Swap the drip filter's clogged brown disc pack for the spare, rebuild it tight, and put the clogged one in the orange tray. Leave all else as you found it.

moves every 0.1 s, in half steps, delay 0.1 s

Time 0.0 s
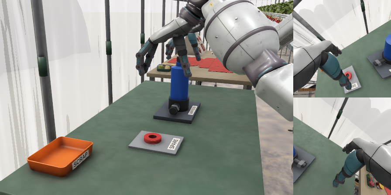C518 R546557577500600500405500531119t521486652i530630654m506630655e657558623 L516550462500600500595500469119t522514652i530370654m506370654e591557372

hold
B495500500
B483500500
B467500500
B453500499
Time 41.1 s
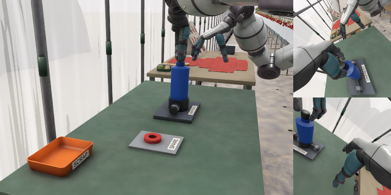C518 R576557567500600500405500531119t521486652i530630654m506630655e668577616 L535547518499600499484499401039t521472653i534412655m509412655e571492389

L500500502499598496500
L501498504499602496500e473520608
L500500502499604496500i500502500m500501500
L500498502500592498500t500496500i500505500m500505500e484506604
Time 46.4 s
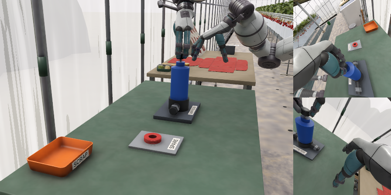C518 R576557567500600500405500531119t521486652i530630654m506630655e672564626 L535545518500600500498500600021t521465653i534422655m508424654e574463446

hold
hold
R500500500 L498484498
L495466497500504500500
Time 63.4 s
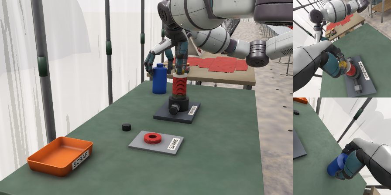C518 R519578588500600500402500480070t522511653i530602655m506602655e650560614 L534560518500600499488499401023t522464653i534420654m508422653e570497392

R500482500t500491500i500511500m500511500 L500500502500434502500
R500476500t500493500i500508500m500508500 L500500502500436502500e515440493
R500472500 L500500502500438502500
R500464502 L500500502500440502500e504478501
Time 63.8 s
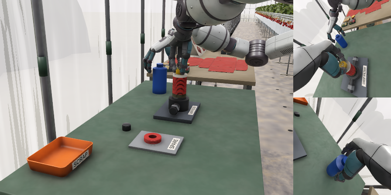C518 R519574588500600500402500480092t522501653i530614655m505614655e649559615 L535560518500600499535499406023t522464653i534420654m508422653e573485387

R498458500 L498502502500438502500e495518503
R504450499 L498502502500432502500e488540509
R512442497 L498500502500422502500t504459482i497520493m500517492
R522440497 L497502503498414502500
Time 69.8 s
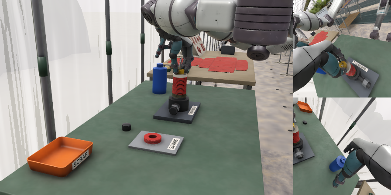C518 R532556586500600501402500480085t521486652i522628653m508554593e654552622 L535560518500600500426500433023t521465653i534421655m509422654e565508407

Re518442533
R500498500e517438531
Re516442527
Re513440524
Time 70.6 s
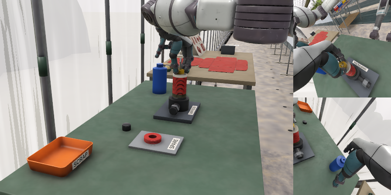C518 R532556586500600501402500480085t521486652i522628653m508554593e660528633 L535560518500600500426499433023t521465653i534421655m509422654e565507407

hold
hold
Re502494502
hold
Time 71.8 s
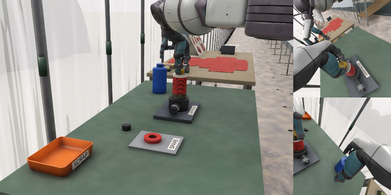C518 R536556579499599487401497488064t522501653i521616655m508554593e665522637 L535560518500600499467499405023t521465653i534421655m509422654e568504396

R520502469478512501500t500505500i500495500 L500502500502426502500
R520502471480512500500t500501500i500499500 L500502500500428502500
R518502471480510500500t500508500i501493500m500500498 L500502500500432502500
R517502474480510502500t500501500i500498500m500500499 L500502500500434502500
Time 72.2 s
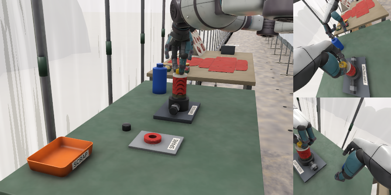C518 R540556572496596472400495497055t522506653i521610655m508554593e670525638 L535560518500600499520499402023t521465653i535422654m509422654e572495386

R517502474480510502500t500502500i500497500 L500502500500436502500e505474497
R521504473480510500500i500502500m500500501 L500502500500432502500e498508500
R520502471478510501500i500501500 L500502500500428502500
R520504469478512501500 L498502500498426502500
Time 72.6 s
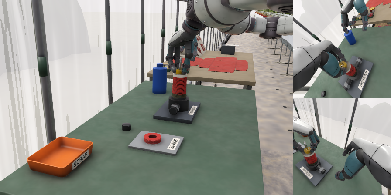C518 R544556565492591458400494505051t522509653i522607655m508554593e675528640 L535560518500600500563500423023t521465653i535422654m509422654e573490385

R520508471476512501500 L498502502498420502500
R519518473474514502500 L498502502498410502500e481482570
R514532480470516503500e534524507 L498502500498400502500
R510546490468516503500 L498502502496394501500
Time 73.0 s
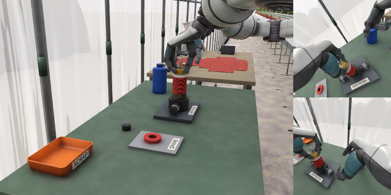C518 R548558558486582444401495516051t522509653i522607655m508555593e680532641 L535560518501600501596500473023t521465653i535422654m509422654e570489394

R506556501467516501500 L498502502496390501500e478492622
R504560501467516501500 L498502502496386501500e483492627
R503552503474514502500 L498502502494386501500e496458630
R503538503482510502500 L498502502494388501500e514416636
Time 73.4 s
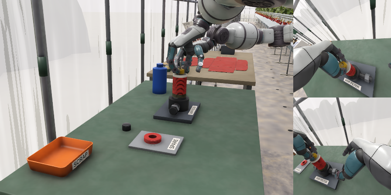C518 R549569557478567429404499528051t522509653i522607655m508555593e688540642 L535560518501600502586499550023t521465653i534422654m509422654e566487415

R500518502490506502500 L498502500494388501500t506472491e529398631
R500510500 L498500500496386501500t506473492i497513496m500511496e531424620
L496500501496402501500t503487497i498506498m500505498e519470586
L496500501498428498500t499500500i500501500m499500500
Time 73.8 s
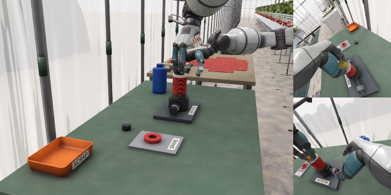C518 R549572558475562425405500532051t522509653i522607655m508555593e691543641 L535560518499600501523500597023t521465653i534421655m509422654e570470441

L498500498498468498500t499501500i501500500m500500499
L498502498498508498500t500501500
L500502500498550500500t501500500i500499500m500499500e505480485
L500502500500584500500t501501500i500498500m500498500
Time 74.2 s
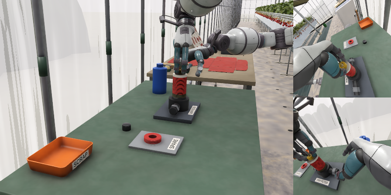C518 R549572557475562426405500532051t522509653i522607655m508555593e691543641 L535560518500600500510500599027t520468653i535421655m509420654e571471446

L500500498500604498500t500504499i500494499m500494500e506464437
L497500497500612498500t500506499i499492499m501492500
L500500498502612500500t501505500i499494500e507472404
L500500498502612500500t501501501m500497501
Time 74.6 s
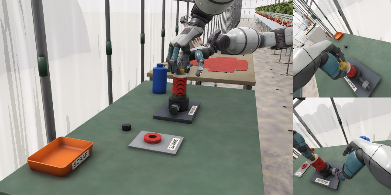C518 R549572558475562426405500532051t522509653i522607655m508555593e691543641 L535560518500600499576501565038t520472653i534414654m509413654e572465435

L502498498502612500500e509496383
L500500498502612498500e509510377
L500500498503608497500t500499500m500501500e511522383
L498500498503600497500e512526397
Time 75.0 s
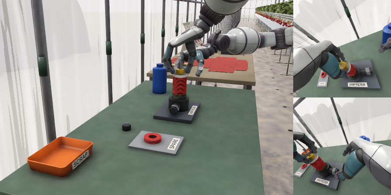C518 R549572557475562426405500532051t522509653i522607655m508555593e691543641 L535560518500600498599500490040t521472654i534412654m509412655e574463412

L500500498504590499500e514518417
L498500500504578499500e514506444
L498500500503566497500
L498500500501560496500
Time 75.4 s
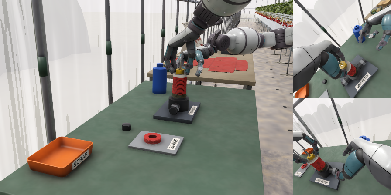C518 R549572557475562426405500532051t522509653i522607655m508555593e691543641 L535560518499600498574500433039t521472654i534412654m509412655e576466396

L498500498501558496500
L496498501503558497500e488572464
L498500500503558497500e480604466
L498502500502558498500e478616476
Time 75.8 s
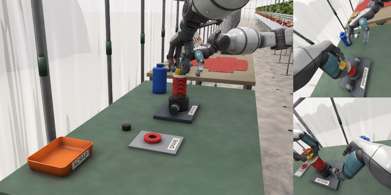C518 R549572558475562426405500532051t522509653i522607655m508555593e691543641 L535560518499600499539500408039t521472654i534412654m509413655e575473390

L498502500502560498500e478614495
L500504500501566496500
L500502498501572496500
L500498500499578496500e480548548
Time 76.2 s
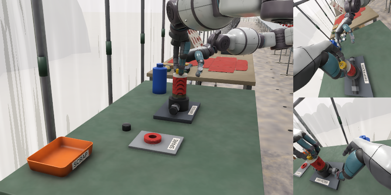C518 R549572557475562426405500532051t522509653i522607655m508555593e691543641 L535560518499600500494500400039t521472654i534412654m509413655e571496387

L500500502499584496500
L501498504499586496500t500497500i500502500m500503500e476528583
L500502502499574496500t500494500i500505500m500506500
L500500502498554498500t500491500i500508500m500509500
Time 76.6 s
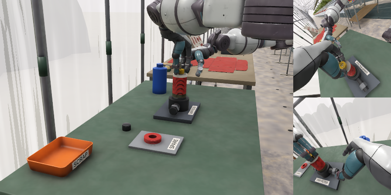C518 R549572557475562426405500532051t522509653i522607655m508555593e691543641 L535560518499600500439500421037t521470654i534413654m509414655e567505399

L500500500498528498500t500495500i500510500m500506500
Lt500501500i500505500m500506500
Lt499497499i499500500m500501499
Lt501485496i499504498m500506497
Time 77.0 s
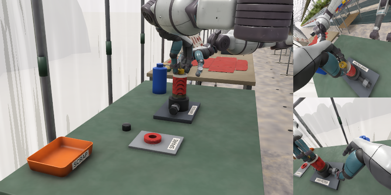C518 R549572557475562426405500532051t522509653i522607655m508555593e691543641 L535560518500600500426500433027t522468654i534420655m509420655e565506407

L500500500500496500500t502475493i498509497m500509495
L500500500500482500500t502478494i499509497m500509496e504490481
L502498500500464500500
L502498500498436500500m499509497
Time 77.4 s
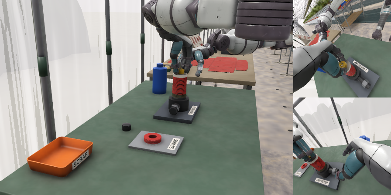C518 R549572557475562426405500532051t522509653i522607655m508555593e691543641 L535560518500600500432500427024t522465653i534420654m509421654e565506406

L500498500500414500500t502477493i498510497m499511496e521474421
L500498500502412502500t503474492i498511497m499512496
L502500500502420502500t503471490i498512496m500513495e522456442
L500500500500426502500t503472491
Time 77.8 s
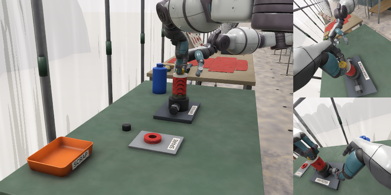C518 R549572557475562426405500532051t522509653i522607655m508555593e691543641 L535560518500600499483499401024t521465653i534421654m508422654e569500392

L500500500500430502500e518442471
L500500500500434502500t504472491
L500500500500436502500
L500500500500438502500e504476501
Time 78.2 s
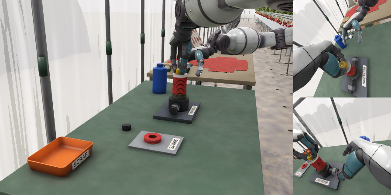C518 R549572557475562426405500532051t522509653i522607655m508555593e691543641 L535560518500600499532499405023t521465653i534421654m509421654e573489386

L500500500500434502500e498508500
L498500500500430502500
L498500500500428502500
L498500500498422502500
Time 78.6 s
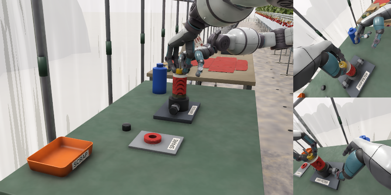C518 R549572557475562426405500532051t522509653i522607655m508555593e691543641 L535560518501600500573500431024t521465653i534421654m509422654e573488387

L498500500498412502500e482482567
L498500500498402500500
L498500500496394501500e478478605
L498500500496388501500
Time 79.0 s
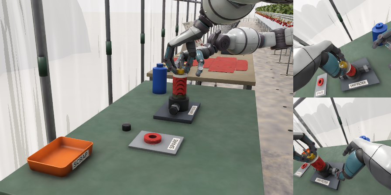C518 R549572557475562426405500532051t522509653i522607655m508555593e691543641 L535560518501600501599499490024t521465653i534421654m509422654e570485398

L498500500495386503500e482496623
L498500500494388501500e493476626
L498500500496388501500e510436629
L498500500496386501500e525416630
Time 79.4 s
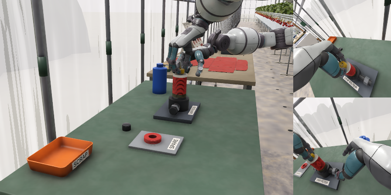C518 R549572557475562426405500532051t522509653i522607655m508555593e691543641 L535560518500600501576499565023t521465653i534421654m509422654e566482422

L498500500496386499500t505471491i498511497e529432619
L498498500496400499500t503485497i499506499m499507498e521466594
L498498498496426499500t500501500i500501500m500501500
L498500498498464498500i500500499m500500499
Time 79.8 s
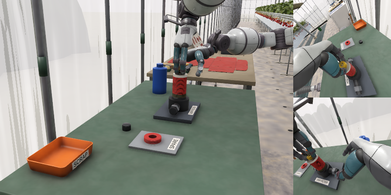C518 R549572558475562426405500532051t522509653i522607655m508555593e691543641 L535560518499600500511500599024t521466653i534421654m509421655e571469444

L498500498500504498500i500499500m500499500e503494503
L500500500500544498500t501499500i500498500m500499500e505480487
L500500500500582498500t501500500i500498500m500499500
L500500500500604498500t501503499i500495500m501495499e507464439
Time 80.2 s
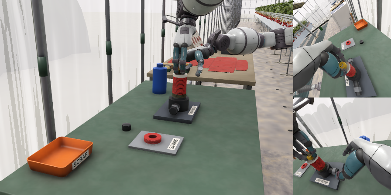C518 R549572557475562426405500532051t522509653i522607655m508555593e691543641 L535560518500600500523500597029t521469654i534420654m509419655e572468445

L502500498500612500500t500505499i500493500m500491499
L503500497500614500500m500493500e497496396
L502500498502614498500t500502500
L500500498502612498500t500499501i500499501m500500501
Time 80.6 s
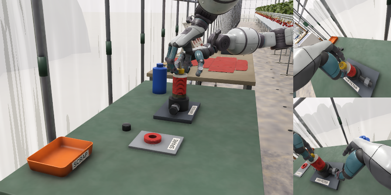C518 R549572558475562426405500532051t522509653i522607655m508555593e691543641 L535560518500600499586501551041t521473653i534413654m509412654e572463430

L500500500502612500500m500501500e507518375
L502500500502608500500
L500500498503602497500e513526395
L500500498503594497500
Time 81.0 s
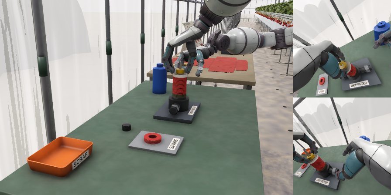C518 R549572557475562426405500532051t522509653i522607655m508555593e691543641 L535560518500600498599500483039t521472654i534412655m509412654e573467406

L498500498503582497500e511524432
L498500498503570497500
L498500500502564498500
L500500500502564498500e501526475
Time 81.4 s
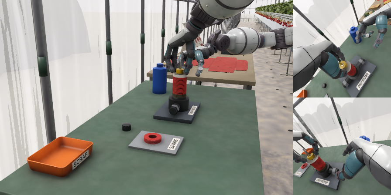C518 R549572557475562426405500532051t522509653i522607655m508555593e691543641 L535560518500600499571499430039t521472654i534412655m509412654e575472392

L498500500502562498500e495544477
L498498502503560497500e487580476
L498500500503560497500e480604486
Re500500500 L498502500502564498500e479616497
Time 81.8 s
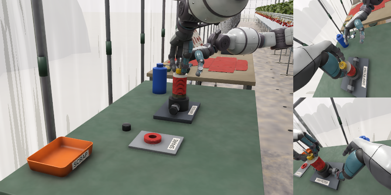C518 R549572558475562426405500532051t522509653i522607655m508555593e691543641 L535560518499600499528500404039t521472654i534412655m509412654e574481387

L498502500502570498500
L500502500499574496500
L500498502500582498500
L502500502500590498500
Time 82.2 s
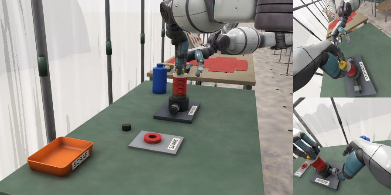C518 R549572557475562426405500532051t522509653i522607655m508555593e691543641 L535560518499600499478499403039t521472654i534412655m509412654e570500390

L500500502499584496500t500495499i500504499m500503500e479526579
L498500502499568496500t500492499i500508499m500506500
L500498502498546498500t500489500i500510500m500509500
L502498500498522498500t501500500i500505500m500505500
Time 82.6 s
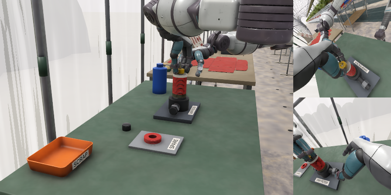C518 R549572557475562426405500532051t522509653i522607655m508555593e691543641 L535560518500600501433500426032t521468653i534416654m509415654e566507404

Lt500502500i500498500m500505500
L500500500t501490497i499504498m500503498
L500500500t502478495i498509498m499508497
L500500500500494500500t502479495m499507497
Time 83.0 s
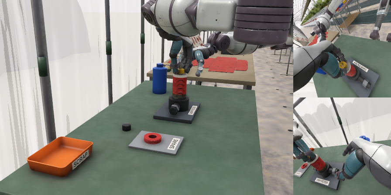C518 R549572557475562426405500532051t522509653i522607655m508555593e691543641 L535560518500600500426500432027t521467653i534419654m509420654e565508407

L502500500500480500500i499509498
L502500500500456500500t502480494i499510497m500508497e510490453
L500500500500428500500t503478494i499510497
L500500500500412502500t504475492i498511496m500510496e523468419
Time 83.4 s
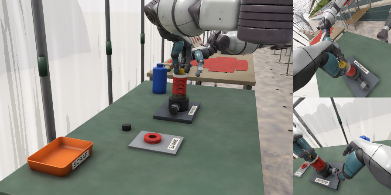C518 R549572557475562426405500532051t522509653i522607655m508555593e691543641 L535560518500600499443499418025t520465653i534420654m509420654e566507403

L502500500500414502500t504473491i497513496m499511495
L500500500502422502500t504472491e522452444
L500500500502426502500
L500500500500430502500m500511496
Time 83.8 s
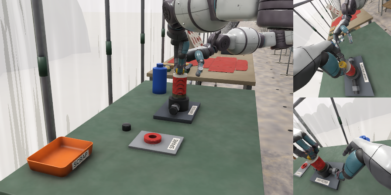C518 R549572557475562426405500532051t522509653i522607655m508555593e691543641 L535560518500600499500499400024t520465653i534420654m508421653e570499389

L498500500500434502500
L498500500500436502500
L498502500500434502500e502490500
L498502500500430502500e494516510
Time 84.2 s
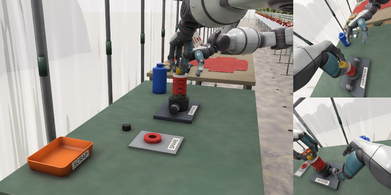C518 R549572557475562426405500532051t522509653i522607655m508555593e691543641 L535560518500600500546499411024t520465653i534420654m509421654e573490385

L498500500500428502500
L496502501498424500500
L496502501498416500500e484482555
L496500501498406502500
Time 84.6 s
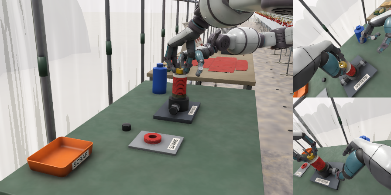C518 R549572557475562426405500532051t522509653i522607655m508555593e691543641 L535560518501600500585499448024t520465653i534420654m509421654e571491389

L496500501497398503500e478478593
L496500501496392501500
L496500501496388501500e480494619
L498500500496386501500e489476623
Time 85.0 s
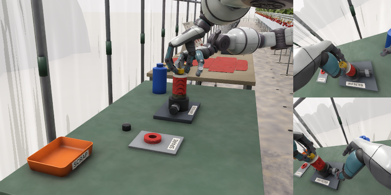C518 R549572557475562426405500532051t522509653i522607655m508555593e691543641 L535560518501600501598499519024t520465653i533421654m509421654e567488406

L498502498496386501500e504434630
L498500498494386499500t506472491e521404631
L500500498494386499500e533402630
L498500498496390499500t505479494i499509497m500508497e528440606
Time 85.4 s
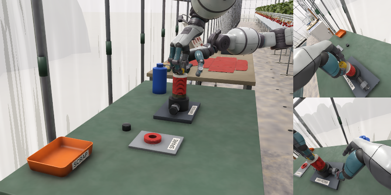C518 R549572558475562426405500532051t522509653i522607655m508555593e691543641 L535560518500600501553499585024t519465653i533421654m509421654e568477431

L498498498498412498500t501493498i500503499m500503499
L498498498498442498500t499500500i499500500m500500499
L500500498498484498500t500501500i499500500m500500499
L500500500500524498500t501500500i500499500m500499500e503488495
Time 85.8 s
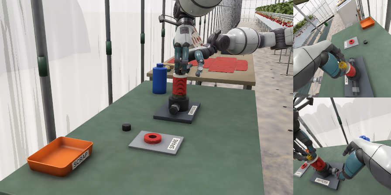C518 R549572557475562426405500532051t522509653i522607655m508555593e691543641 L535560518499600500501500600027t517468653i533421654m509420654e571471446

L502500500500566498500t502500500i500498500m500499500
L502500498500596498500t501502500i500496500m500497500e507464449
L502500498500608498500t501505499i500493500m500493500
L502498498502612498500t502505499e507468412
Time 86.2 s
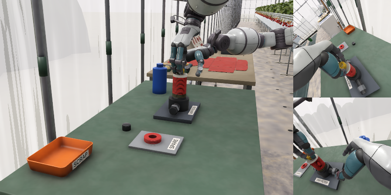C518 R549572558475562425405500532051t522509653i522607655m508555593e691543641 L534560518500600499551501586032t519470653i533418654m509418654e571467441

L502500498502612498500t502503500m500496501
L502500498502614498500t501500500e508490388
L500502500502614498500
L500500500504612499500e511514377
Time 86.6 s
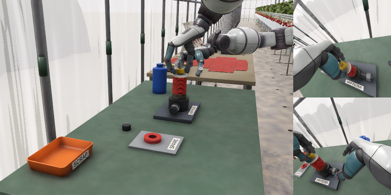C518 R549572557475562426405500532051t522509653i522607655m508555593e691543641 L535560518500600498598500522040t521473653i533413654m509412655e573463421

L502502498503604497500
L502500498503598497500e513526401
L500500500503586497500e515510429
L498500500503572497500e513502450
